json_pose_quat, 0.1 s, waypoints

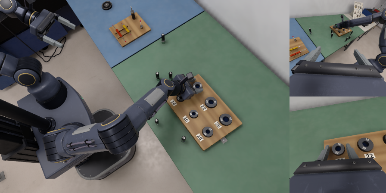R 690 -261 51, 76 -8 -64, -10 -99 0, 55. L 308 153 311, 53 -69 -49, -70 -68 22, 110. Base. Camera 364 -525 925, 10 38 -92, 83 -53 -13
{"right": {"position": [0.690, -0.261, 0.051], "rotation": [0.022, 0.906, -0.045, 0.421], "gripper": 0.055}, "left": {"position": [0.308, 0.153, 0.311], "rotation": [0.279, 0.816, -0.282, 0.419], "gripper": 0.110}, "base": [0.000, 0.000, 0.000]}

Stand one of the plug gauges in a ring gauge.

{"right": {"position": [0.670, -0.251, 0.080], "rotation": [0.022, 0.907, -0.045, 0.418], "gripper": 0.038}, "left": {"position": [0.307, 0.154, 0.311], "rotation": [0.279, 0.816, -0.283, 0.420]}}
